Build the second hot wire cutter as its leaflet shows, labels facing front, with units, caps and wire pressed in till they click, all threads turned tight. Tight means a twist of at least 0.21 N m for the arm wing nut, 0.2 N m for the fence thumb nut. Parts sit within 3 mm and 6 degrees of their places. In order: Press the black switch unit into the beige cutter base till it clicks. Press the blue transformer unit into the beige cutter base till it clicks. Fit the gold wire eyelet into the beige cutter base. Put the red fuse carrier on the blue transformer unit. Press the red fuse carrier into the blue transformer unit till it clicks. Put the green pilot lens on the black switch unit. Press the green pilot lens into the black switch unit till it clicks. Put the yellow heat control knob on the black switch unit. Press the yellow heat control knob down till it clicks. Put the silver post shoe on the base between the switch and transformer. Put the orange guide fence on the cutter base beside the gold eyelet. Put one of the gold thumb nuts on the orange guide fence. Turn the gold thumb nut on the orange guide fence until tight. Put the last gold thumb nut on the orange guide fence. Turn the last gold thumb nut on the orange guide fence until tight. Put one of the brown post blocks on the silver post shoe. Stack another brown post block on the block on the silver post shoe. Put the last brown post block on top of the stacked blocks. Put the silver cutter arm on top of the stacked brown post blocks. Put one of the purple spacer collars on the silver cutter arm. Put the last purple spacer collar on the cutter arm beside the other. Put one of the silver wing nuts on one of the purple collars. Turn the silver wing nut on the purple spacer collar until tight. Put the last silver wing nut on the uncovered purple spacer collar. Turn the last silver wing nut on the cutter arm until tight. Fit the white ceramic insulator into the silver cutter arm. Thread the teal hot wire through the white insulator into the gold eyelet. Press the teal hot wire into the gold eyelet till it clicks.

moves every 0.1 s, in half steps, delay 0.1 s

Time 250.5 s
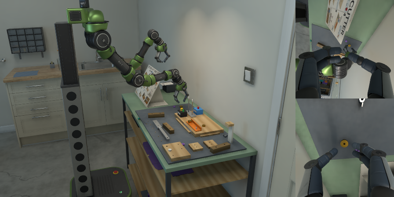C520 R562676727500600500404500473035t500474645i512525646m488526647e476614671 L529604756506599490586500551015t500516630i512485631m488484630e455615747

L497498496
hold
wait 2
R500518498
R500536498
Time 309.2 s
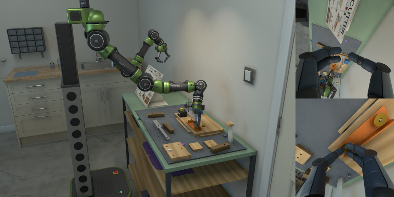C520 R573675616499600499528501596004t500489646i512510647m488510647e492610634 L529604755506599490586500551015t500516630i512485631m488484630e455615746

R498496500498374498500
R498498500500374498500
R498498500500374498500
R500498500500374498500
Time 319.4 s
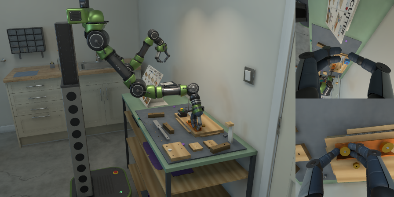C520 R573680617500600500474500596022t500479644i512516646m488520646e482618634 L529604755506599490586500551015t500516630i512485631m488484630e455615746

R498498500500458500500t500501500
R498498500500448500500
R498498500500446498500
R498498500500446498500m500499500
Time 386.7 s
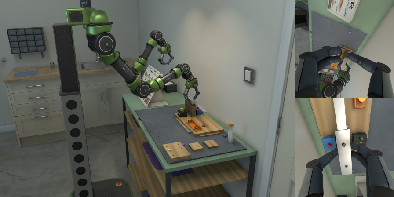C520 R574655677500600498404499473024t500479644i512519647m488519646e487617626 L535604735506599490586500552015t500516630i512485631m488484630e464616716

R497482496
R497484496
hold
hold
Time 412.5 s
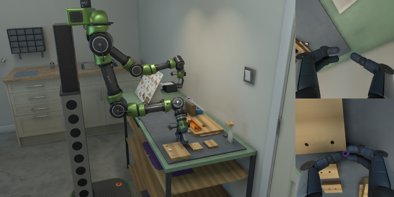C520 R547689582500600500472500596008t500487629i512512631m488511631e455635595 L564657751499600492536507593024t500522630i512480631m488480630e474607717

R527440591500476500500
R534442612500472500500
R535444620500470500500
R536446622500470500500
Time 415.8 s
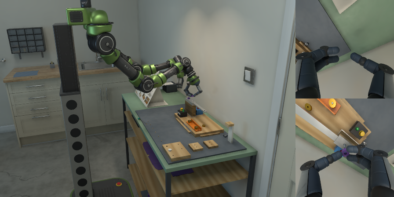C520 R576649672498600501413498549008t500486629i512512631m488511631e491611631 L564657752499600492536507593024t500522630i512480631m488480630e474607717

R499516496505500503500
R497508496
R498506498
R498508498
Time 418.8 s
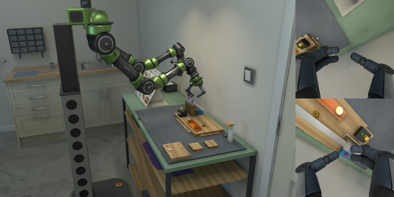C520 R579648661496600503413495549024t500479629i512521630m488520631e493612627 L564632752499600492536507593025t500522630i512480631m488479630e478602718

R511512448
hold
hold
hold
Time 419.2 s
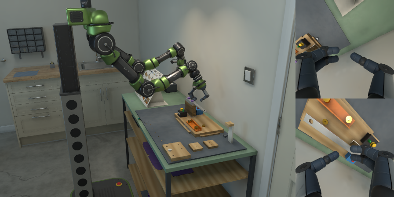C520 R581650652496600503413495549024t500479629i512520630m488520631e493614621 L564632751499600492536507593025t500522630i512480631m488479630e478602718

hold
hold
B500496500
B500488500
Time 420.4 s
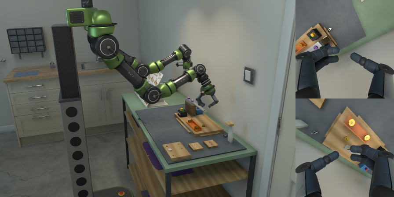C520 R591650618496600503413495549024t500479629i512520630m488520631e503614587 L574632717499600492536508593025t500522630i512480631m488479630e488602684

B500432500
B500430500
B500430500
B500431500
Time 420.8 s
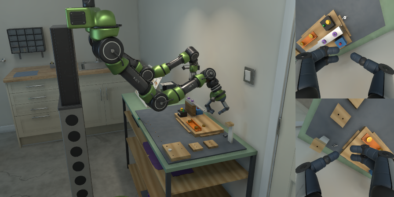C520 R599650593496600503413495549024t500479629i512520630m488520631e509614566 L581632692499600492536507593025t500522630i512480631m488479630e494602663

B500433500
B500436500
B500440500
B501445500
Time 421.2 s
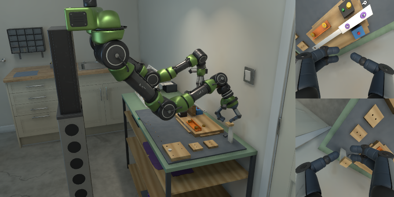C520 R607650566496600503413495549024t500479629i512520630m488520631e517614538 L589632665499600492536507593025t500522630i512480631m488479630e502602635

B501451500
B500457500
B500465500
B500473500
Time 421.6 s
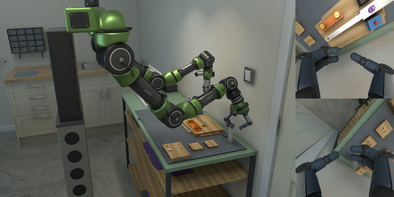C520 R613650546496600503413495549024t500479629i512520630m488520631e523614517 L595632645499600493536507593025t500522630i512480631m488479630e508602614

B500482500
B500491500
hold
hold
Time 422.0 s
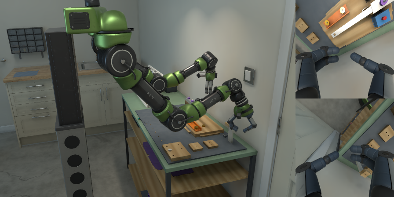C520 R614650540496600503413495549024t500479629i512520630m488520631e525614509 L597632639499600493536507593025t500522630i512480631m488479630e511602606

hold
hold
hold
hold
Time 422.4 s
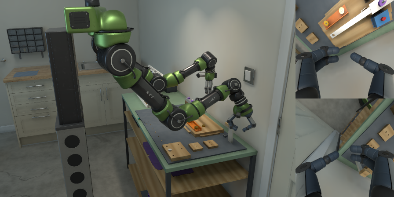C520 R614650541496600503413495549024t500479629i512520630m488520631e525614509 L597632640499600492536508593025t500522630i512480631m488479630e511602606

hold
hold
hold
R498500500 L498500500
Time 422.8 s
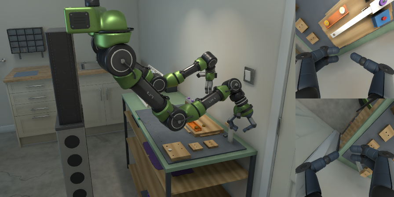C520 R614650540496600503413495549024t500479629i512520630m488520631e525614509 L597632639499600492536507593025t500522630i512480631m488479630e511602606

R498510498e504508501 L498510498e504506501
R498526498e504524501 L498526498e504524501
R498544498e504542501 L498544498e502540500
R498556498e502550502 L498556498e502550500
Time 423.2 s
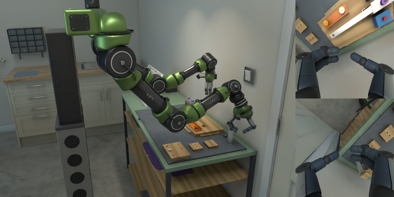C520 R614653540496600503413495549024t500479629i512520630m488520631e525616509 L597635639499600492536507593025t500522630i512480631m488479630e511604606

R498560498e502552500 L498560498e502552500
R498554498e502550502 L498554498e502550500
R498540498e507546503 L498538498e506544501
L498520498
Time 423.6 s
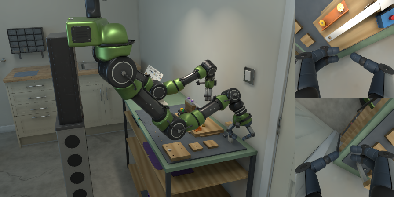C520 R614663540496600503413495549024t500479629i512520630m488520631e525625509 L597645639499600492536508593025t500522630i512480631m488479630e511614606

hold
hold
hold
hold
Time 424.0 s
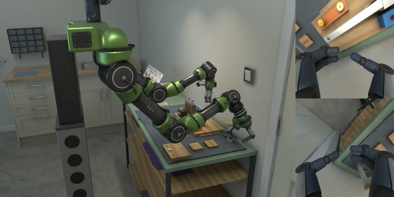C520 R614665540496600503413495549024t500479629i512520630m488520631e525629509 L597647639499600492536507593025t500522630i512480631m488479630e511617606

hold
L504510485500506498500
L512524468499514494500
L524546442497522492500
L532560425496530488500
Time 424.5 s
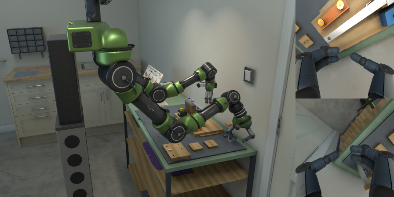C520 R614665540496600503413495549024t500479629i512520630m488520631e525629509 L598649637500600492539507592025t500522630i512480631m488479630e510618605

L538570414496534488500
L540574411496536486500
L540574411496536486500
L538574412496536484500
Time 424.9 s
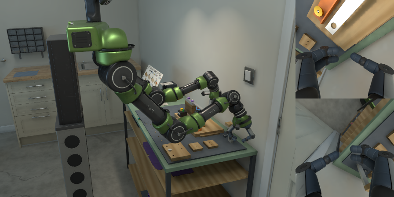C520 R614665540496600503413495549024t500479629i512520630m488520631e525629509 L605660624504599490556506582025t500522630i512480631m488479630e508622600

L538572412496536484500
L536572414496534486500
L532560427496528488500
L526546444497522490500
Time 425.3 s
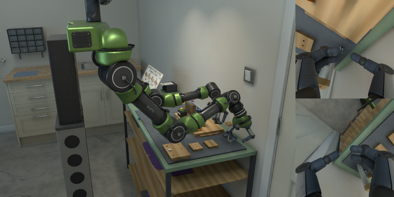C520 R614665540496600503413495549024t500479629i512520630m488520631e525629509 L612673608509599486573503568025t500522630i512480631m488479630e507623595

L514526468499514492500
L504510485
hold
L498498498
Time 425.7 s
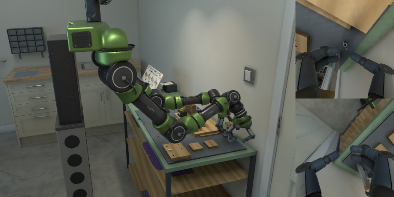C520 R614665540496600503413495549024t500479629i512520630m488520631e525629509 L615680601512598484580500560025t500522630i512480631m488479630e508623593

hold
L498502500
L500516500500504500500
L500534500500508500500
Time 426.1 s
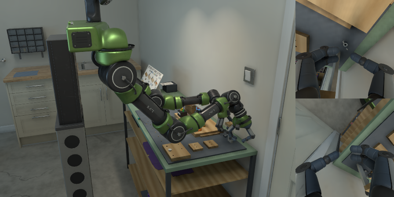C520 R614665540496600503413495549024t500479629i512520630m488520631e525629509 L616680601513598484580500560025t500522630i512480631m488479630e508623593

R498498500 L500542500498510500500
L498542500498508500500
L498536500
L496532501
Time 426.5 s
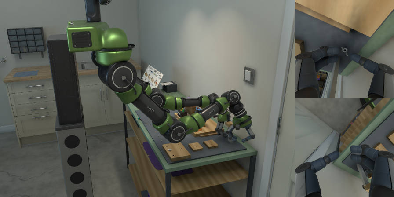C520 R614665540496600503413495549024t500479629i512520630m488520631e525629509 L616687601511598482583501556025t500522630i512480631m488479630e509622594

L496520501
hold
hold
Li500499500
Lt500495500i500505500m500505500
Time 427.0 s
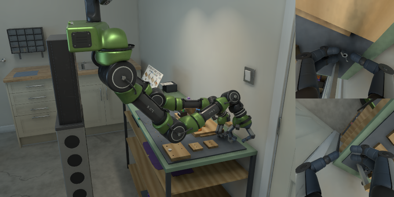C520 R614665540496600503413495549024t500479629i512520630m488520631e525629509 L616691601511598482583501556024t500522630i512480631m488479630e509621594

hold
Lt500495500
Lt500495500i500505500m500505500
Lt500495500i500505500m500505500
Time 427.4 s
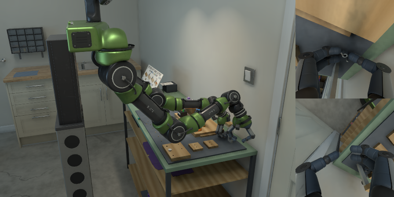C520 R614665540496600503413495549024t500479629i512520630m488520631e525629509 L616691601511598482583501556015t500517630i512484630m488484630e509621594

Lt500495500i500505500m500505500
Lt500495500i500505500m500505500
Lt500495500i500505500m500505500
Lt500499500i500500501m500501500
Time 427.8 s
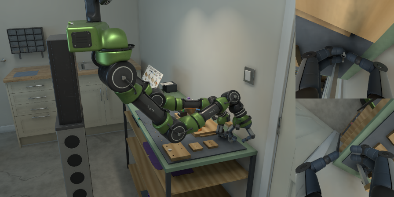C520 R614665540496600503413495549024t500479629i512520630m488520631e526629509 L616691601511598482583501556005t500512630i512489631m488489631e509621594

Lt500498498i500501499m500501499
Lt500496496i500502498m500503497
Lt500494496i500503498m500504497
Lt500495497
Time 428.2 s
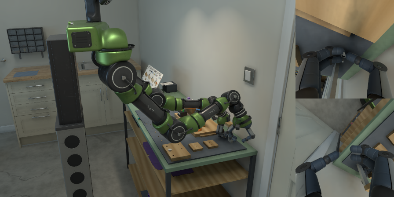C520 R614665540496600503413495549024t500479629i512520630m488520631e525629509 L616691601511598482583501556004t500511629i512490630m488489630e509621594

Lt500497499i500502499m500503499
hold
hold
L498494500
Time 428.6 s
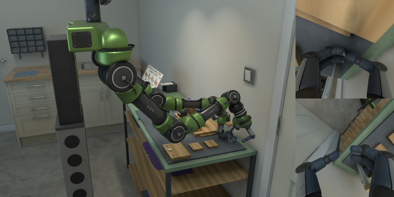C520 R614665540496600503413495549024t500479629i512520630m488520631e525629509 L616691601511598482583501556004t500511629i512490630m488489630e509621594

L498488500
L498472500
L495458507
L488444530
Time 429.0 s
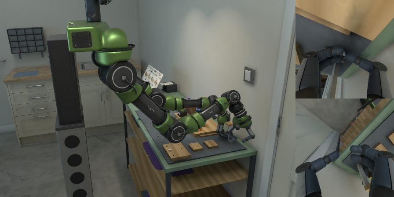C520 R614665540496600503413495549024t500479629i512520630m488520631e525629509 L616688601511598482583501556004t500511629i512490630m488489631e509622594

L480436557
L475432578
L473432583
L478440572
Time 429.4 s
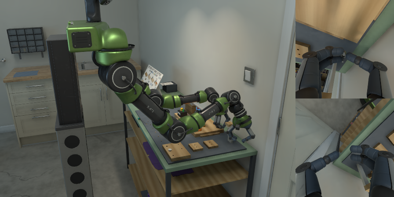C520 R614665540496600503413495549024t500479629i512520630m488520631e525629509 L613678611512598482583500556004t500511629i512490630m488489631e506624597

L482454555
L488472532
hold
hold
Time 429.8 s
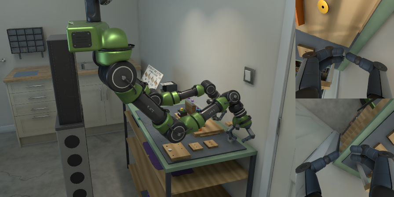C520 R614665541496600503413495549024t500479629i512520630m488520631e525629509 L610671620511598482583501556004t500511629i512490630m488489631e505625602

L498498500
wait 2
R498492498e504490501 L498492498e502490500
R498480498e504478501 L498480498e502480500
R498466498e504464501 L498464498e502464500
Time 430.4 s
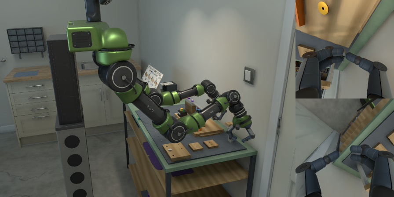C520 R614664540496600503413495549024t500479629i512520630m488520631e525629509 L610670620511598482583501556004t500511629i512490630m488489631e505625602

R498452500e504452501 L496450499e504452501
R498440500e507444503 L496438499e504446501
R498436500e507444503 L498438500e504444501
R498442498e504446501 L498442500e504446501
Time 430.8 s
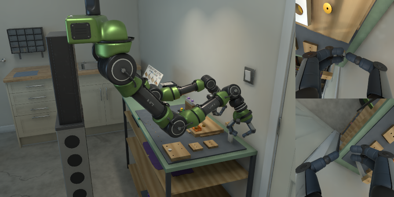C520 R614656541496600503413495549024t500479629i512520630m488520631e526622509 L610661620511598482583501556004t500511629i512490630m488489631e505618602

R498446498e504446501 L498446500e504446501
R498448498e504446501 L498446498e504446501
R498450498e504446501 L498450498e504446499
R498450498e504446501 L498450498e504446499
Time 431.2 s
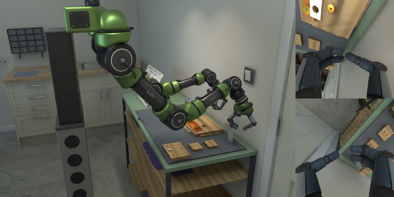C520 R614646540496600503413495549024t500479629i512520630m488520631e526613510 L610652620511598482583501556004t500511629i512490630m488489631e505609602

R498448498e504446501 L498450498e504446501
R498448500e504446501 L498448500e504446501
R498448500e504446501 L498448500e504446501
R498452500e502446502 L498450500e504446501
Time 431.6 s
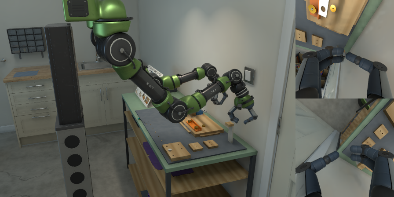C520 R614638540496600503413495549024t500479629i512520630m488520631e526605510 L610643620511598482583501556004t500511629i512490630m488489631e505601602

R498450498e504446501 L498448498e504446499
R498450498e504446501 L498450498e504446499
R498450498e504446501 L498450498e504446499
R496456499e502448500 L498458498e502446500
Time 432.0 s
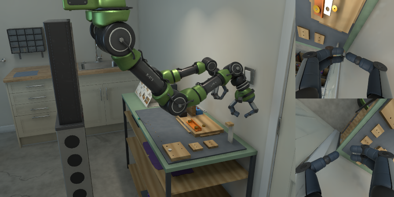C520 R614629540496600503413495549024t500479629i512520630m488520631e526596510 L610635620511598482583501556004t500511629i512490630m488489631e505592602

R496468499e500456500 L498468498e502454500
hold
hold
hold
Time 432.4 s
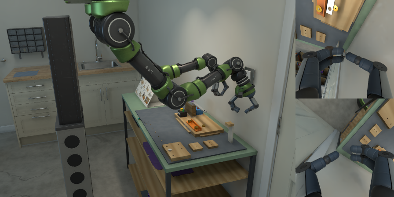C520 R614624540496600503413495549024t500479629i512520630m488520631e525589509 L610630620511598482583501556004t500511629i512490630m488489631e505585602

hold
Lm500504498
hold
B500501500
